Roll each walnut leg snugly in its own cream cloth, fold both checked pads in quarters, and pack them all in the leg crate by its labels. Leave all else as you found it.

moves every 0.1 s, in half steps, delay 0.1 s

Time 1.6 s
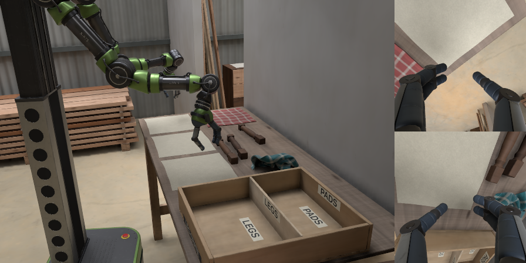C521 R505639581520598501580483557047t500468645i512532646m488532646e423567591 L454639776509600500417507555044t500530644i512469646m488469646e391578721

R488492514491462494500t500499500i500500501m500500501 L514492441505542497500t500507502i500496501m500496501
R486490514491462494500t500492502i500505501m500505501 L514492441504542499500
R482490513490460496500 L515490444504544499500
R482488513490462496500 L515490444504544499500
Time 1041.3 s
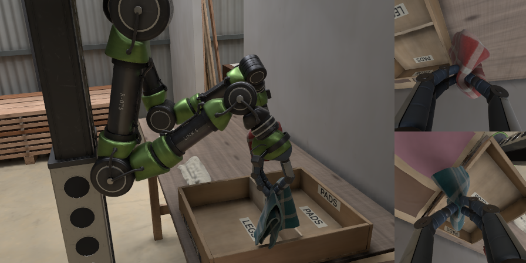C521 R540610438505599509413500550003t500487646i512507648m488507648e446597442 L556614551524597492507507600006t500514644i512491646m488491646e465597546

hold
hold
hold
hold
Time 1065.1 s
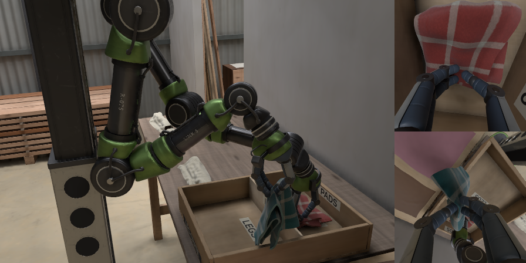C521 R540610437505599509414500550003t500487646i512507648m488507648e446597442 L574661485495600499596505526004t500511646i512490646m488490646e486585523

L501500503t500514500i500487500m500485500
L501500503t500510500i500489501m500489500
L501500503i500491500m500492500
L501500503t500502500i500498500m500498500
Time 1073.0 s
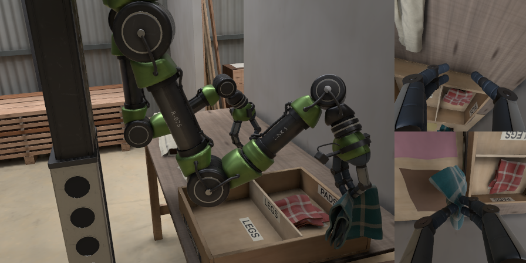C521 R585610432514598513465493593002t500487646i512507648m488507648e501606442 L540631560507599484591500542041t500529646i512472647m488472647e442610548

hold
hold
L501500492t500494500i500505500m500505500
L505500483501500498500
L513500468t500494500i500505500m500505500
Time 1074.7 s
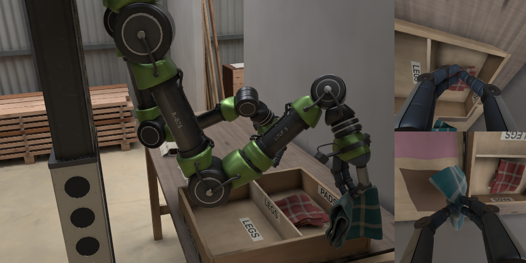C521 R585610432514598513465493593002t500487646i512507648m488507648e502606442 L560634521515599491591490541000t500505646i512491647m488491647e457610544

L553504396505496487500t500498499i500502499m500502499
L556506393506496485500t500494497i500504498m500504498
L557506391506496485500t500491495i500506497m500506497
L555508395506496485500t500489494i500509496m500508496
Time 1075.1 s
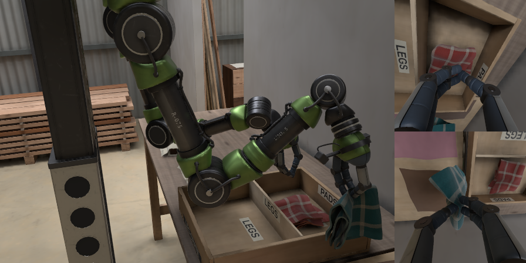C521 R585610432514598513465493593002t500487646i512507648m488507648e501606442 L570635504522598496589482542000t500503645i512494646m488494646e466607537

L552508403506496485500t500496498i500503499m500503499
L547512416508496486500t500499500i500501500m500501500
L541514426506496485500
L533528440506494485500t500499500m500501500
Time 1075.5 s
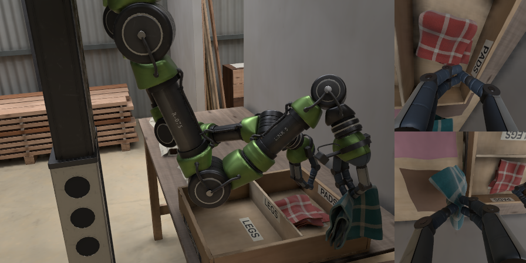C521 R585610432514598513465493593002t500487646i512507648m488507648e501606442 L579637488530596501586473544000t500503645i512495646m488494646e475603527

L528542453505494483500i500501499
L521562465505494483500
L515576474505494483500
L510578480505496487500
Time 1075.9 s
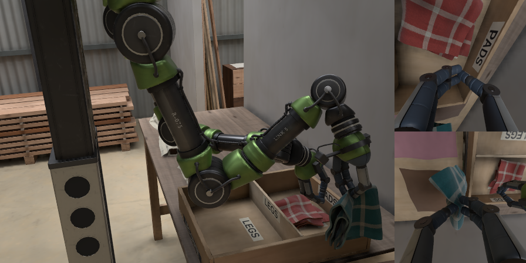C521 R585610432514598513465493593002t500487646i512507648m488507648e501606442 L585645480538592505581464546000t500503645i512494646m488494646e479599521

L507574488505496489500
L503558493502498490500
L499544497501498492500
L498526499
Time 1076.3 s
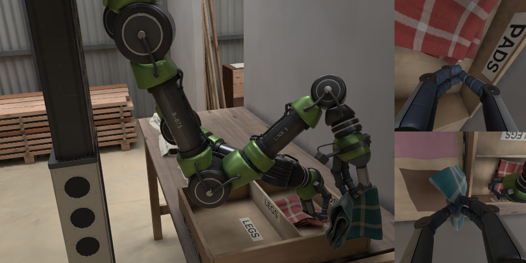C521 R585610432514598513465493593002t500487646i512507648m488507648e501606442 L586657477544590509578458546000t500503645i512494646m488494646e481597517

hold
hold
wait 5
L499502502
L499508502
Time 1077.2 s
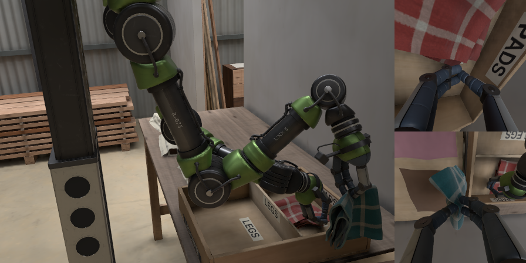C521 R585610432514598513465493593002t500487646i512507648m488507648e501606442 L586659477545589509577456547000t500503645i512494646m488494646e482596516

L499514502
L499516502
L499516502
L499514502t500496499
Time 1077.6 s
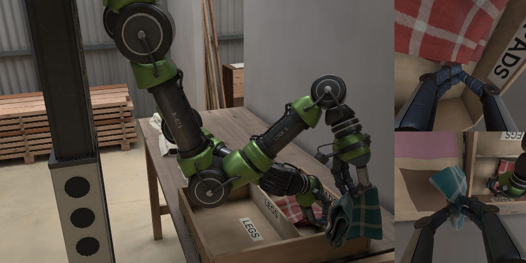C521 R585610432514598513465493593002t500487646i512507648m488507648e501606442 L587661477545589509577456547000t500503645i512494646m488494646e483596516

L499508502t500491497i500505498m500505498
Lt500487494i500509496m500509496
Lt500486492i500511495m500511495
hold
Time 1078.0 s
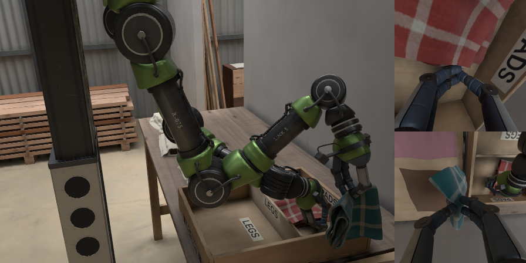C521 R585610432514598513465493593002t500487646i512507648m488507648e501606442 L587663477545589509577456547000t500500644i512495646m488495646e484595515

Lt500488493
hold
L497500501
hold
L497502501
L497502501
L497504501
hold
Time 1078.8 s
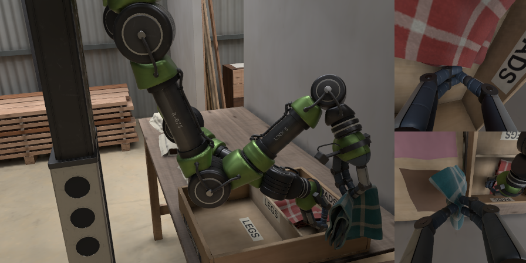C521 R585610432514598513465493593002t500487646i512507648m488507648e501606442 L587664477545589509577456547000t500499644i512495646m488495646e484595515

L497502501
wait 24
L497500501
L497502501
hold
L501502503
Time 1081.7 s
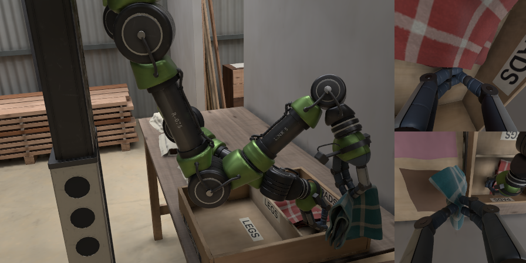C521 R585610432514598513465493593002t500487646i512507648m488507648e501606442 L587665477545589509577456547000t500499644i512496645m488495646e484595515

L503500503501500498500
L509500506502498496500
L512500507502498494500
L516500509503498493500
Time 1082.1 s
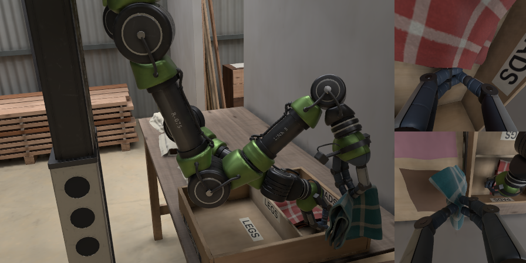C521 R585610432514598513465493593002t500487646i512507648m488507648e501606442 L588665477546588509576455547000t500499644i512496645m488495646e485594515

L518500509503500493500
L520500510503500493500
L520500510503498493500
L518498509505498493500
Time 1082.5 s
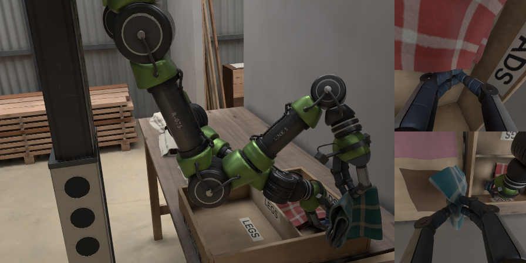C521 R585610432514598513465493593002t500487646i512507648m488507648e501606442 L591665478549586511574452546000t500499644i512496645m488495646e487592513

L516498509503498493500
L512498507502500494500
L507498505
L503500503
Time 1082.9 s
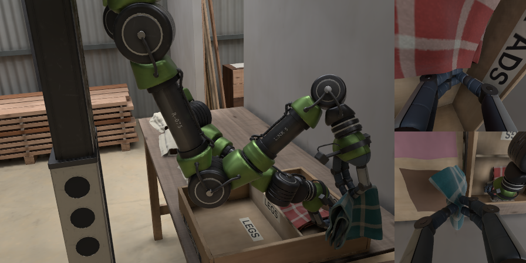C521 R585610432514598513465493593002t500487646i512507648m488507648e501606442 L594664479552584513572448546000t500499644i512496645m488495646e490590512

L501500503501500498500
hold
hold
hold
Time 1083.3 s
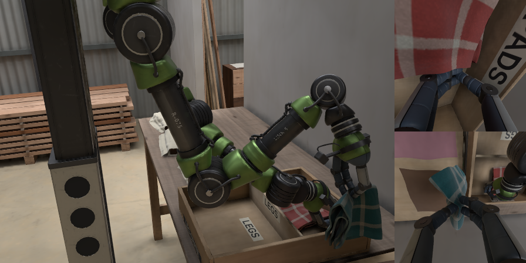C521 R585610432514598513465493593002t500487646i512507648m488507648e501606442 L595665480553584514572447545000t500499644i512496645m488495646e491589511

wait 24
L496494498
L496490494
L495488485
L496488477
L498486467
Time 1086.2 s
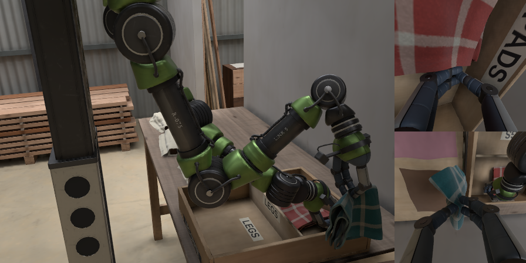C521 R585610432514598513465493593002t500487646i512507648m488507648e501606442 L595664479553584514572448546000t500499644i512495646m488495646e491589511

L501484461498500504500
L496468462495500507500
L489452468493502512500
L483438478491504516500
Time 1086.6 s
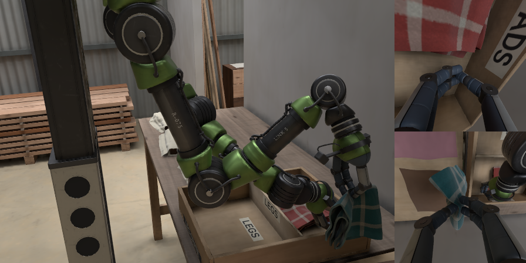C521 R585610432514598513465493593002t500487646i512507648m488507648e501606442 L595661472551585513573449546000t500499644i512495646m488495646e493584506

L479434489491504516500t500499498i500504498m500504498
L475430503491504516500t500503500i500501500m500501499
L474430515491504516500t500503500i500499500m500499500
L472432526491506516500t500501500i500499500m500501500
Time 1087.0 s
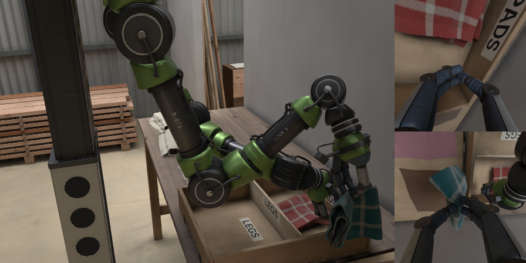C521 R585610432514598513465493593002t500487646i512507648m488507648e501606442 L592651470544590508578458547000t500502644i512495646m488495646e488590511

L471434534491506516500i500501500m500501500
L471438540493506517500i500501500
L469444544494506515500
L470456548494506515500
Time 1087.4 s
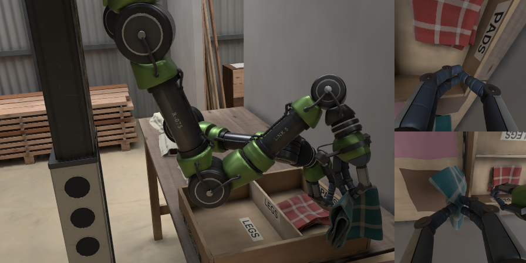C521 R585610432514598513465493593002t500487646i512507648m488507648e501606442 L587640474535594502583468546000t500503644i512495646m488495646e484596517

L468468547492506514500
L470478548493504512500
L469484550494504510500
L468488552494504509500
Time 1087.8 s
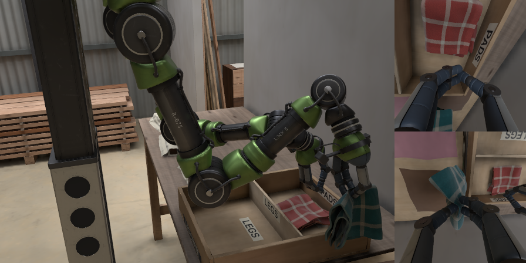C521 R585610432514598513465493593002t500487646i512507648m488507648e501606442 L582634482528596497586476544000t500503644i512495646m488495646e481599523

L467488554494504509500
L466490557494504509500t500499500
L464492561494504509500
L466492564494502509500
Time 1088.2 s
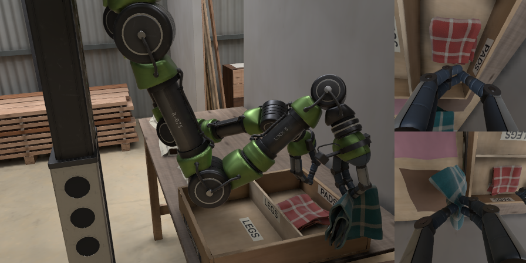C521 R585610432514598513465493593002t500487646i512507648m488507648e501606442 L577633490522597494589482543000t500503644i512495646m488495646e476603528

L465494566494502509500
L468494563494502509500
L470496559495504507500
L473498550495504507500
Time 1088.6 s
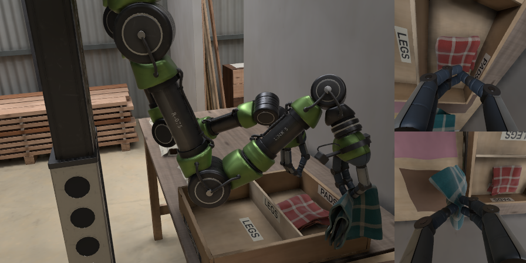C521 R585610432514598513465493593002t500487646i512507648m488507648e501606442 L572632501518598490590488542000t500503644i512495646m488495646e472605534

L478498543
L482498534497502503500
L487498527
L491498516499500502500
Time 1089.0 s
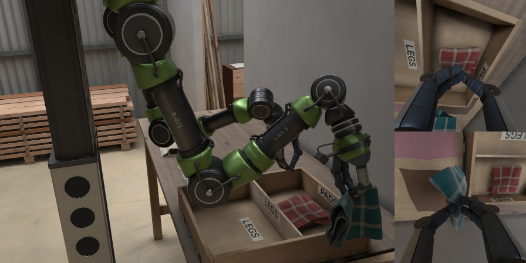C521 R585610432514598513465493593002t500487646i512507648m488507648e501606442 L568631508514598487591492541000t500503644i512495646m488495646e468607538

hold
hold
hold
R496498505 L494498509
R495498511501498498500 L490498515t500507501i500494501m500495501
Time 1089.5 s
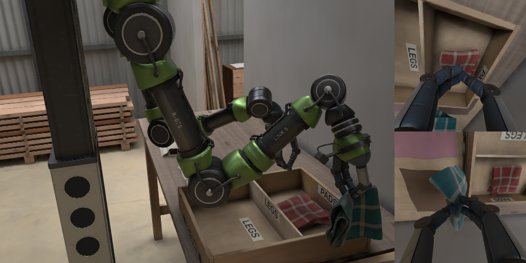C521 R585610432514598513465493593002t500487646i512507648m488507648e501606442 L567631510514598487591493541000t500503644i512495646m488495646e467607539

R494498521503498499500 L485498526497500501500t500519502i500483501m500484501
R492498529503496497500 L482498534t500522501i500481500m500482500
R492498542505496498500 L480498544t500521500i500481500m500480500
R491500550506494496500 L476498553497500501500
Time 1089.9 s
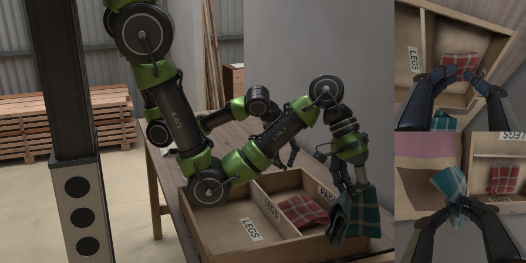C521 R584610435515598514463492593002t500487646i512507648m488507648e501606442 L566631513513598486591494541019t500518646i512482647m488483647e465608540

R489500560506494496500 L473498560i500493500
R485500569507492494500 L469498565497502501500
R484500578509492495500 L469498567496502500500
R482502581509492495500 L469498567
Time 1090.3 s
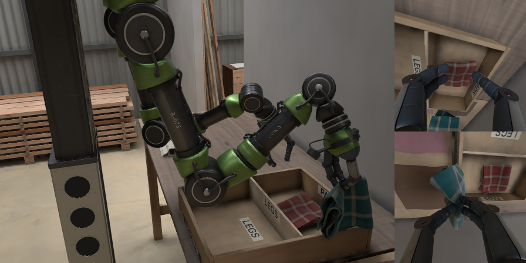C521 R583610444516597518460490591002t500488646i512507648m488507648e498607444 L562631523512598485591495541043t500531645i512471647m488470647e461609544

R481502585509492495500 L471498566497500501500
R482502588509492495500 L472500564497500501500
R480502593510494497500 L473498560497500501500
R477506601511496500500 L472500560497500501500
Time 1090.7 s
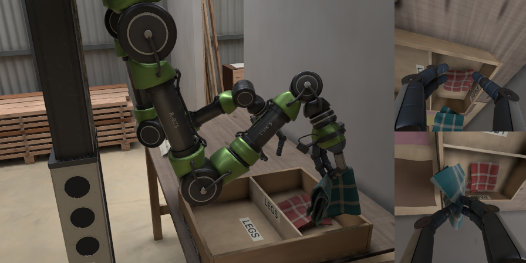C521 R580611458518596523455487589002t500488645i512507648m488507648e495608447 L557631534512598483591496540044t500531645i512470647m488470647e455610547

R473508610513498501500 L473500560497500501500
R472510618513500501500 L473500562497500503500
R470512622513500501500 L474500559
R471514620513500501500 L474500554497502501500
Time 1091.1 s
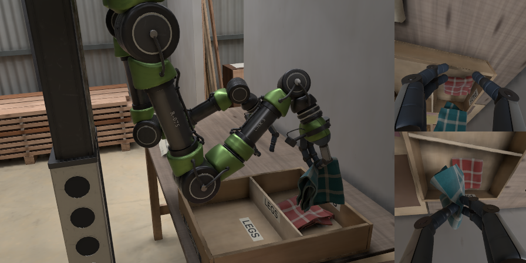C521 R577612476518594529454482587002t500488645i512507648m488507648e494608450 L553631544511597481591497540044t500531645i512470647m488470647e451611548

R471516614513500501500 L479502547496502500500
R472518605513500501500 L482502540
R475518593512500503500 L485500531497500501500
R478520582511500505500 L489498521
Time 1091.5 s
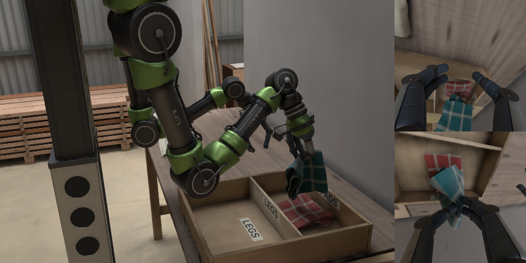C521 R572615496518592535454476586002t500488645i512507648m488507648e493608455 L549632552510597478592499540044t500531645i512470647m488470647e448611549

R480520570511500505500 L494498515
R483522562509502506500 L495500513
R485524554509502506500 L496500509
R486522546509502506500 L495498507
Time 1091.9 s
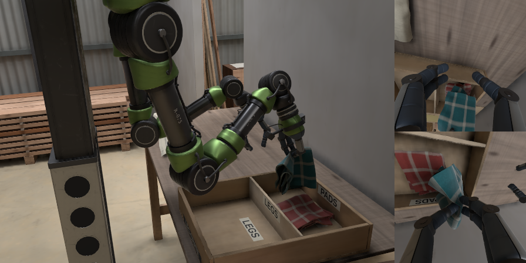C521 R569619509516590540455470584002t500488645i512507648m488507648e493607457 L548632556510597478592500540044t500531645i512470647m488470647e448611549

R488520534507502505500 L496498505
R489516526507500505500
R493514517505500504500
R495510511
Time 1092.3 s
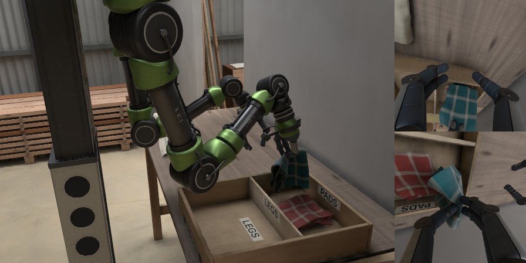C521 R567622516513589543457466584002t500488645i512507648m488507648e493607459 L548632557510597478592500540044t500531645i512470647m488470647e447611549

hold
hold
hold
hold
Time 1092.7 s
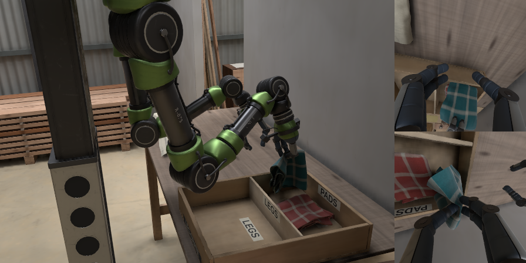C521 R567624518512589544457464583002t500488645i512507648m488507648e492607459 L548632557510597478592500540044t500531645i512470647m488470647e447611549

hold
hold
R497498497 L499498497
hold
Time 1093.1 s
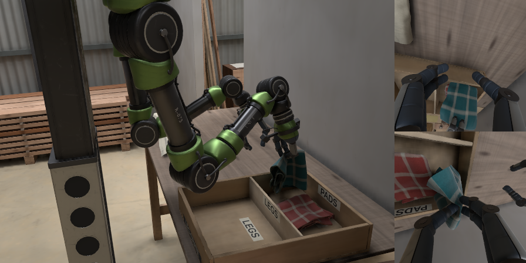C521 R567624518512589544457464583002t500488645i512507648m488507648e492607459 L548632557510597478592500540044t500531645i512470647m488470647e447611549

hold
R499498497 L499498497
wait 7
R499502493501502503500
R499508487504502506500
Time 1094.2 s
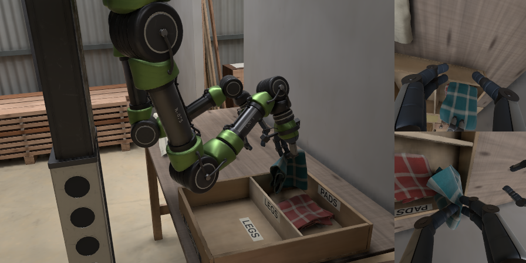C521 R567624517512589544457464583002t500488645i512507648m488507648e492607459 L548631557510597478592500540044t500531645i512470647m488470647e448611549

R500514478507502509500
R501520470508502512500
R504524463509504515500
R506526457510504517500
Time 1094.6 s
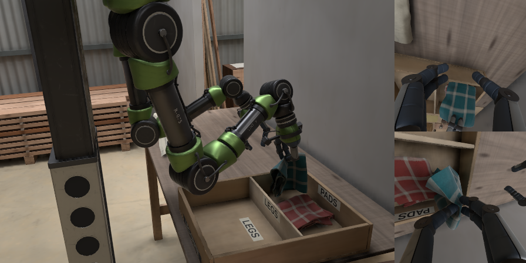C521 R567626515509588547460460583002t500488645i512507648m488507648e492607457 L548631557510597478592500540044t500531645i512470647m488470647e447611549

R510526454511504515500
R512524453509504515500
R515524452507504514500
R518524451508504512500 L498500499
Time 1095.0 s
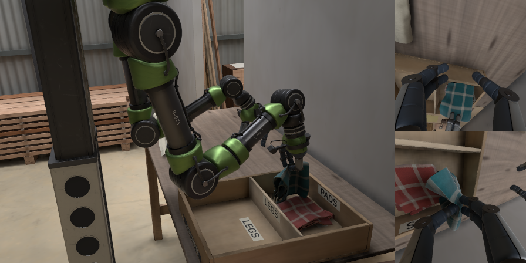C521 R568630508502586552466452581002t500488645i512507648m488507648e492608454 L548631557510597478592500540044t500531645i512470647m488470647e447611549

R518524451509502510500
R517526453509502510500
R514526454507500509500
R514528456508500507500
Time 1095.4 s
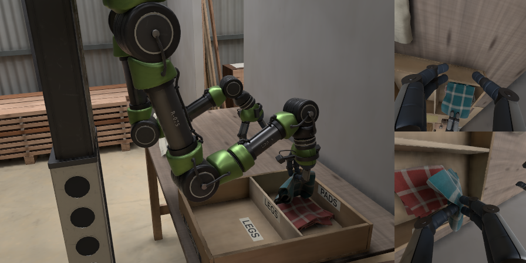C521 R572635500497583556470446579002t500488645i512507648m488507648e493608451 L548632557510597478592500540044t500531645i512470647m488470647e447611549

R512526460507500505500
R511524463505500504500
R508520471505500504500
R506514479
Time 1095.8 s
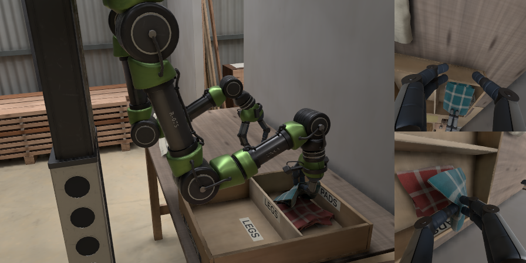C521 R574639493493580559472442576002t500489645i512507648m488507648e493608449 L548632557510597478592500540044t500531645i512470647m488470647e447611549

R503508488
R500502494
R499500497500500500500
hold
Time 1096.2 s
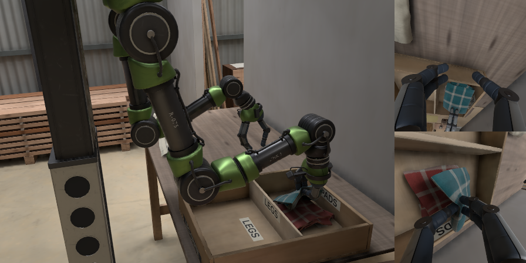C521 R575641490492579560473440576002t500489645i512507649m488507648e494608448 L548632557510597478592500540044t500531645i512470647m488470647e447611549

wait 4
R500502496
R502506490501500503500
R504514480
R506520474503500503500
